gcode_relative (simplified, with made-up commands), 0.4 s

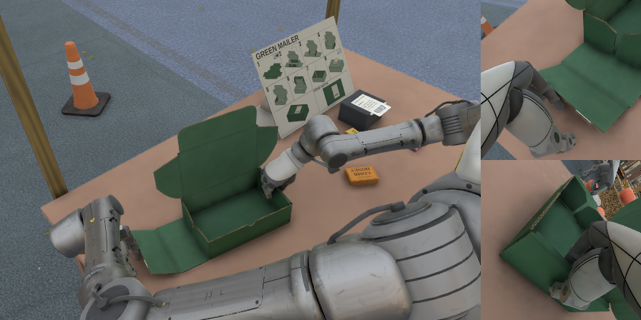R 572 -87 46, 26 -4 -96, 23 97 2, 0, tips 17 38 133, 18 58 133, 7 50 65, -11 47 61. L 648 321 36, -36 -13 -92, -76 61 21, 24, tips 14 -23 134, 16 -78 136, 7 -47 80, -11 -43 71. Base. Camera 24 559 938, 54 -51 -67, -69 -73 0

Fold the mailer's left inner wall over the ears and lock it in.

T2 G91 G1 X-8.8 Y-36.8 Z41.4 A0.0 B0.0 C0.0 S24.0
T2 M100 (index) 1.1 0.0 -0.1
